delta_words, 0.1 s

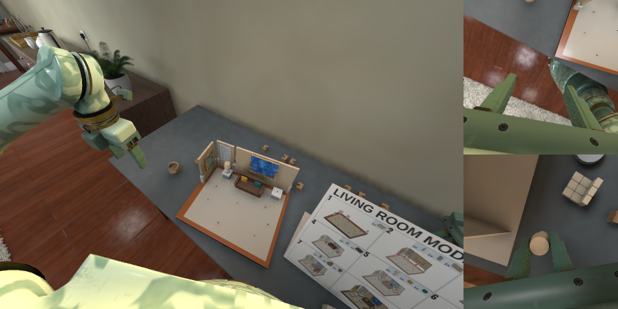R 581 547 119, -28 96 2, 12 1 99, 26. L -264 329 276, -1 100 0, 92 1 -40, 70. Base. Head 12 49. Camera 650, 0 75 66, 100 0 0

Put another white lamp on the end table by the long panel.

R left 38 up 33 away 28 cw 15 close 6 L right 0 B500500500
